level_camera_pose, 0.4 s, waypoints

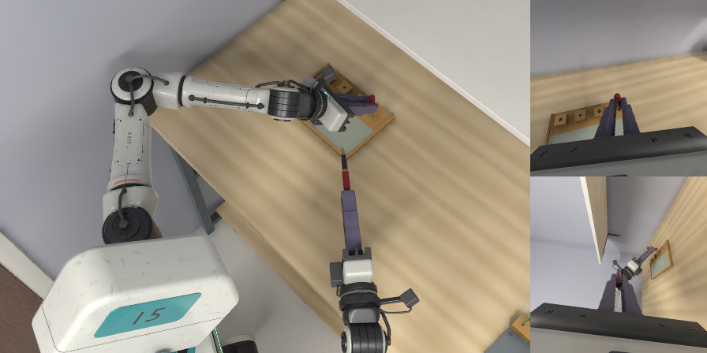R 60 1151 544, -4 0 100, 0 100 0, 12. L 126 1320 855, 70 63 35, 54 -13 -84, 13. Camera 1404, -7 89 46, 100 8 0
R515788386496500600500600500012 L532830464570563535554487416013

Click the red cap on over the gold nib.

R515788386496500600500600500000 L523817451570571501553449432000
